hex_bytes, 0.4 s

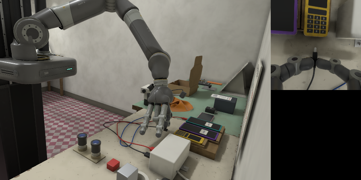R 139 350 665, 11 94 -31, -54 -21 -81, 3, tips 0 -16 158, 30 112 167, 0 10 160, -30 120 161. Camera 1146, 2 28 96, 100 -7 0

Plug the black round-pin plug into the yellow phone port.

8B77FE83581780A7FBFFF800800800800800800800800800800800800
